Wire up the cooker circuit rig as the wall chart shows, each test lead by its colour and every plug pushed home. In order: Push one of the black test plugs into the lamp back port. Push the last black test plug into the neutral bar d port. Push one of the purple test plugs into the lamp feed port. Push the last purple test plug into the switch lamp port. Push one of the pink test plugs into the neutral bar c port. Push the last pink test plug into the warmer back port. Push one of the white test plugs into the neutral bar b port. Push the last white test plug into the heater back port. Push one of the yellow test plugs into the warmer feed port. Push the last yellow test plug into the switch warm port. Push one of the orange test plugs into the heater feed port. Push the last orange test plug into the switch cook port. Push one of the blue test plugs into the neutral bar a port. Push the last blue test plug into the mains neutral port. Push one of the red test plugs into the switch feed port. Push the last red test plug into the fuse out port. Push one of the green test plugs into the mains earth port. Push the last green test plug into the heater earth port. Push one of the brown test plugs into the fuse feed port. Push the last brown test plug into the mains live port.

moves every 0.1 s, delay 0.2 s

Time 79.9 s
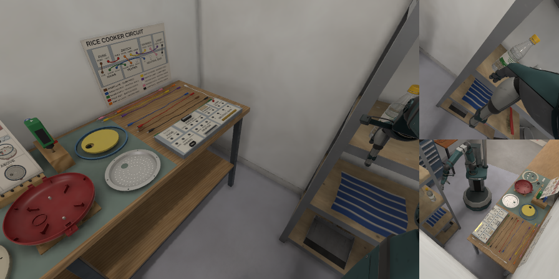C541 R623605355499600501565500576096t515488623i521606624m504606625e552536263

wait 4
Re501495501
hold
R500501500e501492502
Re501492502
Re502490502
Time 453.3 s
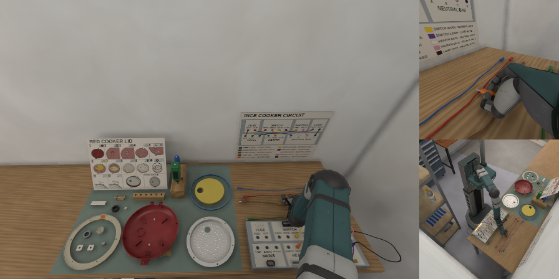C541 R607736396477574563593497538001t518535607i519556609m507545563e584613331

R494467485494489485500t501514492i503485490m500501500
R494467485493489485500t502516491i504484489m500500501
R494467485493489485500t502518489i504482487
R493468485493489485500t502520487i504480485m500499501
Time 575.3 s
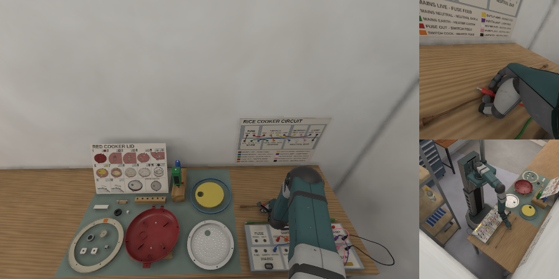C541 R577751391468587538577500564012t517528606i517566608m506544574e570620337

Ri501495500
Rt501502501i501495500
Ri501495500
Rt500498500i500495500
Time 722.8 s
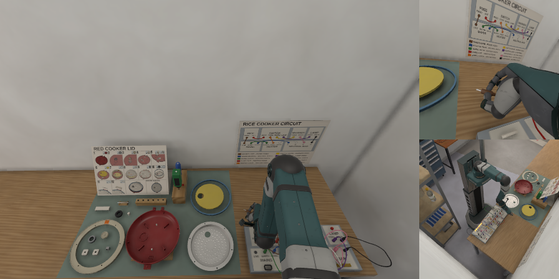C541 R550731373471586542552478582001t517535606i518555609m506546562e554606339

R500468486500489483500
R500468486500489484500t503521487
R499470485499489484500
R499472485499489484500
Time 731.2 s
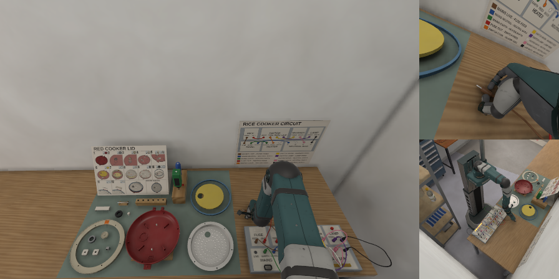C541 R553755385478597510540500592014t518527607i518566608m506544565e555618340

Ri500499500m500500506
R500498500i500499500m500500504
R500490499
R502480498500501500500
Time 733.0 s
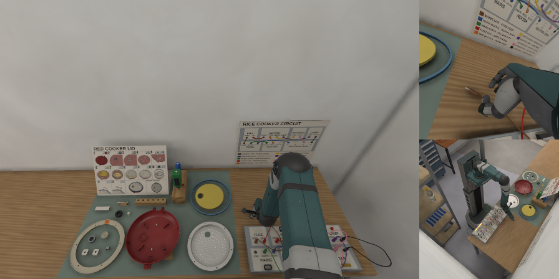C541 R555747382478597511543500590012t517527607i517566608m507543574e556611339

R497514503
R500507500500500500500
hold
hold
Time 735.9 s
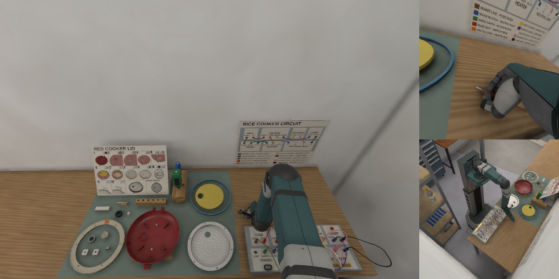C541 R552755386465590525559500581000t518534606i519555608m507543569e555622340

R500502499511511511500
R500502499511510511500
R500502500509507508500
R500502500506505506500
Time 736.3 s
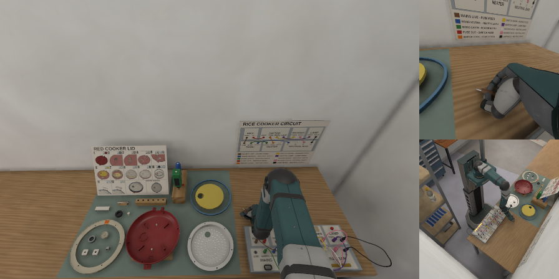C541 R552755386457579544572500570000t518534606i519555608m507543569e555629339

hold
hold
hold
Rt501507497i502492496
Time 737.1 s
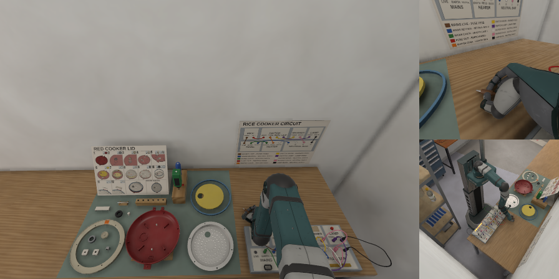C541 R552755386455572553576500565000t518534606i519555608m507544568e555631339

Rt503522486i505480485m500500497
hold
hold
Ri505480485m500501499
hold
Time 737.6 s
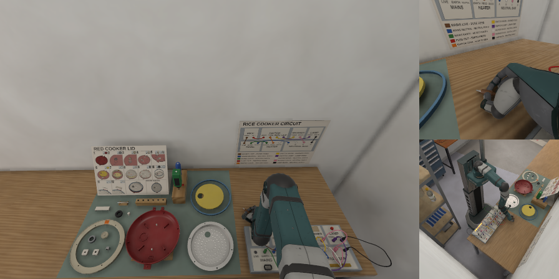C541 R552755386455572553576500565000t518534607i519555609m507544563e555631339

hold
R500500500
R500492499500499498500
R500482498500497496500t502520487i504481486m500501499
R499475496500494491500t502516491i504484489m500501498
R499473495500490487500t501512493i502488492
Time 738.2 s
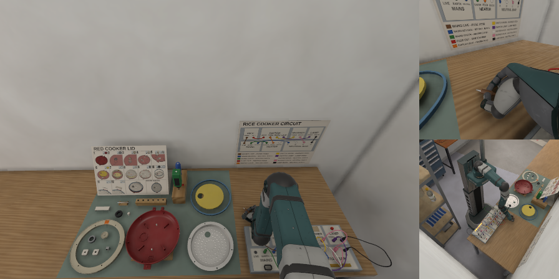C541 R552752386456573552575498566000t518535607i519555609m507545563e555628339

R499473494499489484500t501512494
R499473494499489484500t501514492i502487491
R498473493499489484500t502516491i500485489m500500501
R498473493500488484500t503518489i501483487
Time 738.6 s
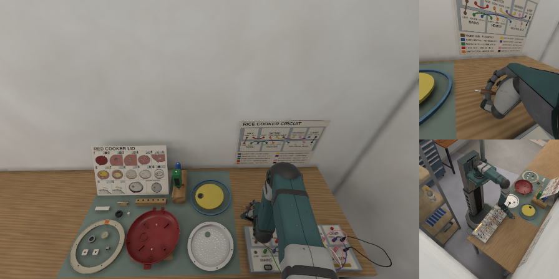C541 R552741383465582545562484577001t517534607i522555609m507546561e556616340

R498473494500488484500t503520488i503481486
R498474494499489484500t503522486i504480484
R498474493499489484500t503520487i504481486
R498474493500489484500t503516491i504484489m500500499
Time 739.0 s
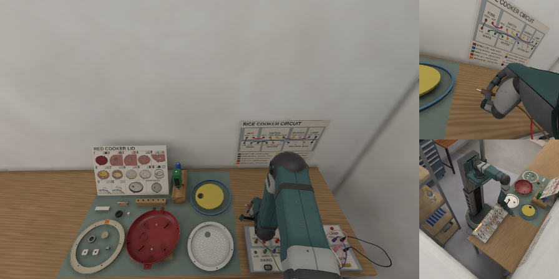C541 R552730380478589540544472586001t517535607i519555609m507546562e555604338

R498473493500489484500t502512493i502488492
R498474493499489484500t502510494i502489493
R498474493499489484500
R498474493500489484500m500500501
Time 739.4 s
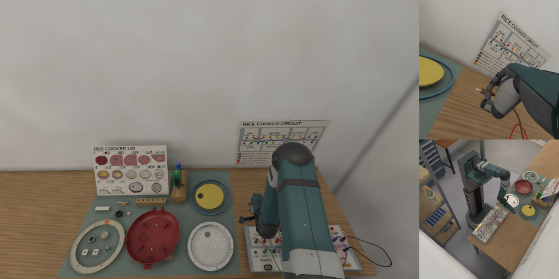C541 R552719377494593537522465591001t518535607i522555609m507546561e553592335

R498475493500489484500t502511494
R498475493500489484500
R498475493500489483500t502513493i497488491
R498475492500489483500
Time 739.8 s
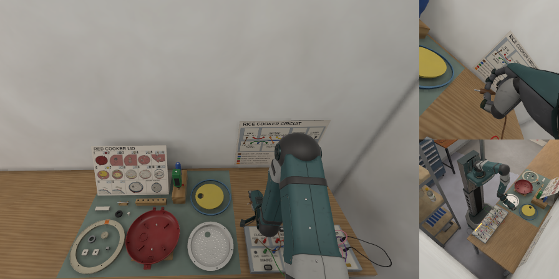C541 R552708374510592537498463593001t518534607i524555609m507546562e552581331

R499475492500489484500t503513493
R499475492500489484500
R499478490500489484500t503514492
R499484488500489484500t502511494i502490494
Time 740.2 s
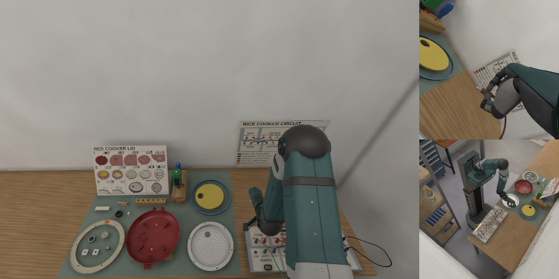C541 R552697370526588540474466591002t518534607i519555609m507546562e550571324

R500493483500490483500
R501503478500490483500
R502516474500490483500
R503526471501490483500
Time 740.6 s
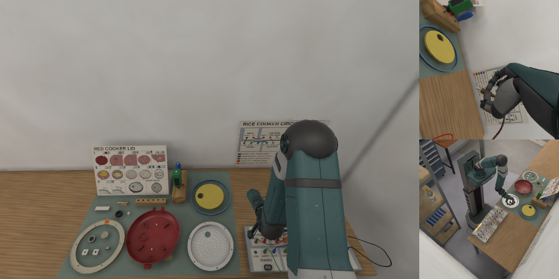C541 R553693364540580545454475585001t518534607i521555609m507546562e549568322

R503533468501491483500t503512494i500489493
R504535466500491483500
R503534461500491484500i501488492
R502534458501492486500t502513493
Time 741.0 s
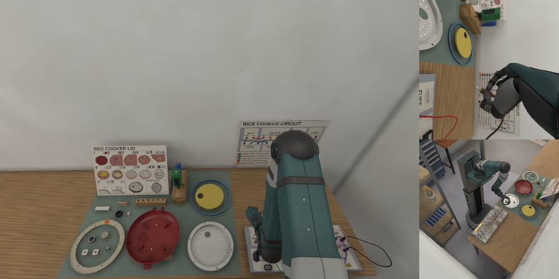C541 R554705351551568552438488577002t519534607i519555609m507546562e549586333

R501535464501494489500t501514492
R501538474500496492500
R501538485t501515491
R501536492500499498500t501516490i503487491
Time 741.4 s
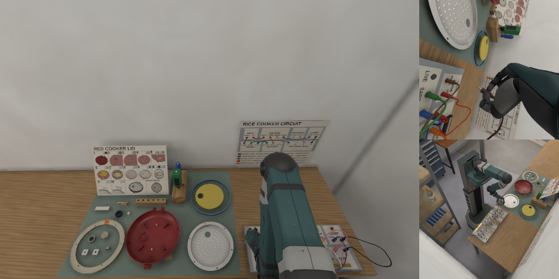C541 R555720336557559557430499571002t519534607i519555609m507546562e549614340

R500529496t501518489i503485490
R500521498t502520487i504483488
R500510499t502521486i504482487
R500503500
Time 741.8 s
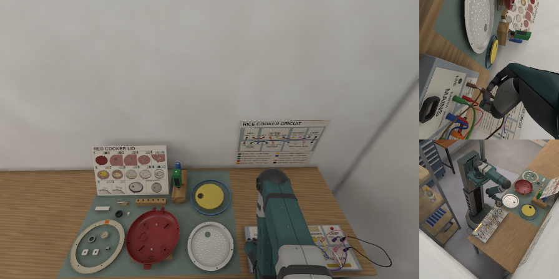C541 R555732334558557558429500570002t519534607i519555609m507546562e549628340

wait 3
R500500500
hold
R500501500e500500499
Re500500499
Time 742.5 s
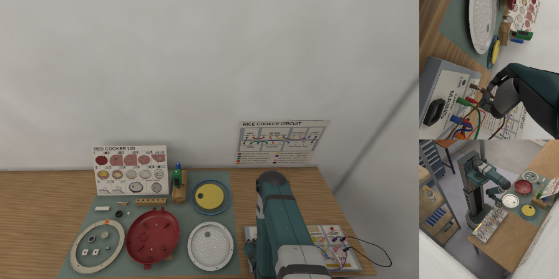C541 R555733334558558558429500571002t520534607i519555609m507546562e549629340

Re500499498
Re500499498
Re500498498
Re500499497
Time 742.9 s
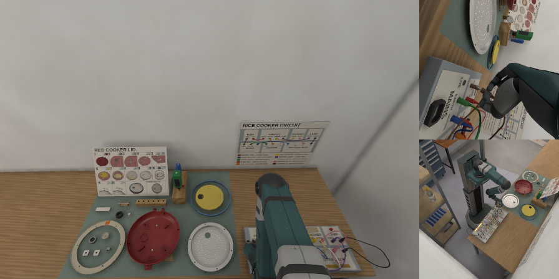C541 R555737334558558558429500571002t520534607i519555609m507546562e549633339

Re500497497
Re500497496
Re500497496
Re500496496
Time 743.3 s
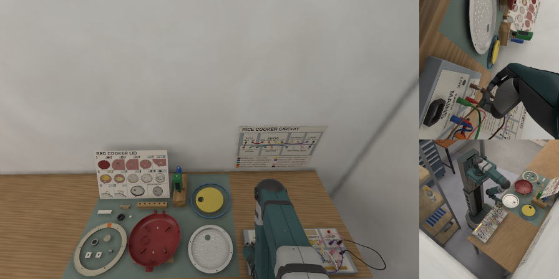C541 R555745334558558558429500571002t520534607i519555609m507546562e549639338

Re499496495
Re499495494
Re499495494
Re499495494
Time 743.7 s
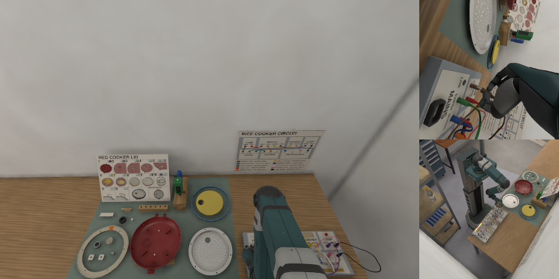C541 R555753334558557558429500571002t520534607i519555609m507546562e549646336

Rt501522485e499495494
Ri504481487e499495494
Re499496495
R500499499e500496497
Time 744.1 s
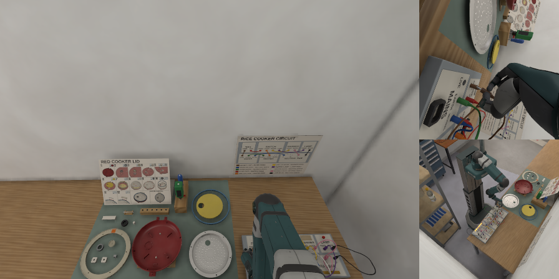C541 R555762334558557558429500571002t519534607i519555609m507546562e549654333

Re500497498
hold
hold
hold
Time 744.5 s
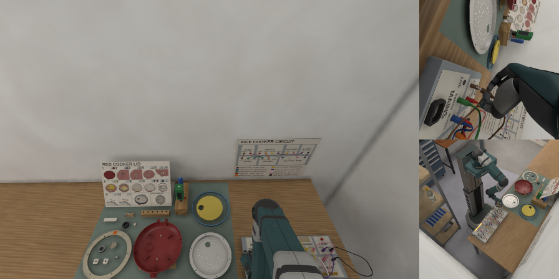C541 R555767334558558558429500571002t519534608i519555609m507546562e549657332

hold
R499500500503499498500
R498501499506497495500
R498502498509495492500
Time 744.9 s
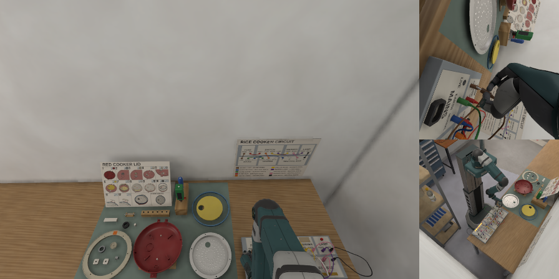C541 R555767334558556559429500570002t519534608i519555609m507546562e548658331

R497503497511494490500
R497504497512494490500
R497503497511495491500
R498502497508497493500
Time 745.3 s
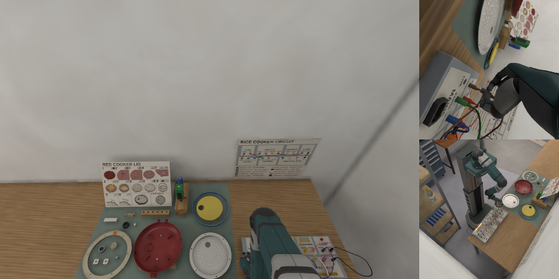C541 R554767334559539570424500564002t519534608i519555609m507546562e547667326

R499501498505498495500
hold
hold
hold
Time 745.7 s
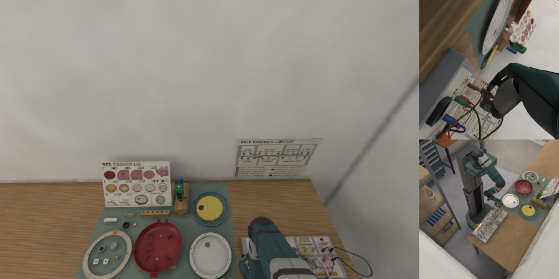C541 R553767333559529575421500562002t519534608i519555609m507546562e546672323

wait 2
R500507501
R501514502
R501514502499500501500
R500510502
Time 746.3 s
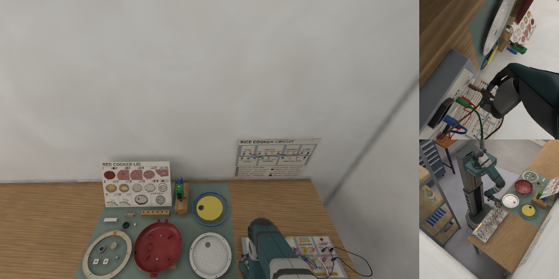C541 R553770334559529575422500562002t519534608i519555609m507546562e546674321

R500506501t500523484i504480485
R500504500
R500503499
R500502499
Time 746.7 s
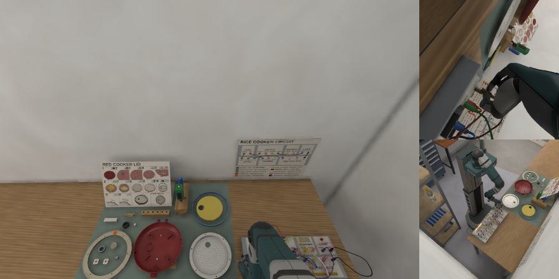C541 R554773334559530575422500562001t518534607i519555609m507546562e546675320

R500501499
R500501498
R500501497
hold
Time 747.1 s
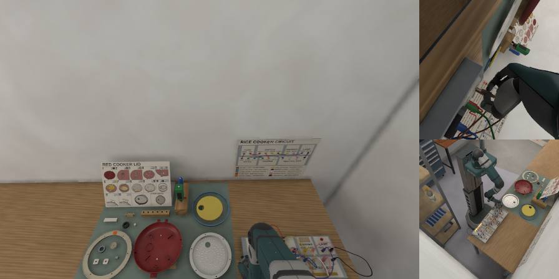C541 R553774334559530575422500562001t518534607i519555609m507546562e546676320

R500501497
hold
R501502499
hold
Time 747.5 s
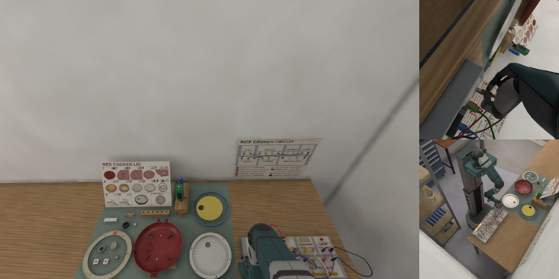C541 R553774333559530575422500562001t517534607i519555610m507546562e546677319

R501502501
R500503502
hold
hold
